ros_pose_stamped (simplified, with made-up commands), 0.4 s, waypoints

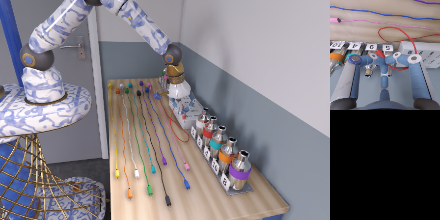R 608 -176 145, 29 3 -96, 42 89 15, 2, tips 0 -8 130, 9 3 132, -9 3 132. Base. Camera 316 -892 559, 25 85 -47, 97 -25 6
pose: {position: {x: 0.6079, y: -0.1765, z: 0.1455}, orientation: {x: 0.224, y: 0.964, z: 0.048, w: 0.137}}
gripper: {position: 0.0016}
thumb: {thumb_x: 0.0000, thumb_y: -0.0077, thumb_z: 0.1301}
index: {index_x: 0.0087, index_y: 0.0033, index_z: 0.1322}
middle: {middle_x: -0.0089, middle_y: 0.0031, middle_z: 0.1324}
base: {forward: 0.0000, left: 0.0000, turn_left: 0.000}

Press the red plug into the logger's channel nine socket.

pose: {position: {x: 0.6497, y: -0.0583, z: 0.1469}, orientation: {x: 0.349, y: 0.902, z: 0.200, w: 0.157}}
gripper: {position: 0.0000}
thumb: {thumb_x: 0.0000, thumb_y: -0.0057, thumb_z: 0.1287}
index: {index_x: 0.0009, index_y: 0.0006, index_z: 0.1270}
middle: {middle_x: -0.0010, middle_y: 0.0004, middle_z: 0.1272}
base: {forward: -0.0007, left: 0.0003, turn_left: 0.000}
